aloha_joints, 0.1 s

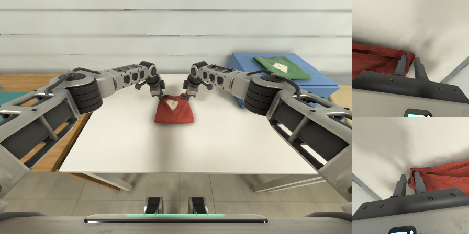R joints 75 4 -94 32 85 -55 -58, 651 -68 812, 30 16 -94, -95 7 -29, 22. L joints 76 6 -97 34 90 -54 -62, 651 88 811, 29 -17 -94, 96 4 29, 22. Torso joints 410. Base. Head 0 52. Camera 115 0 1277, 62 0 -78, 0 -100 0
[1.322, 0.113, -1.686, 0.587, 1.567, -0.944, -1.075, 0.20, 1.305, 0.065, -1.632, 0.563, 1.486, -0.957, -1.011, 0.20, 0.410, 0.000, 0.000, 0.000, 0.001, 0.900]

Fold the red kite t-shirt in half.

[1.317, 0.091, -1.680, 0.543, 1.561, -0.924, -1.086, 0.20, 1.300, 0.028, -1.625, 0.492, 1.485, -0.940, -1.049, 0.20, 0.410, 0.000, 0.000, 0.000, 0.001, 0.900]
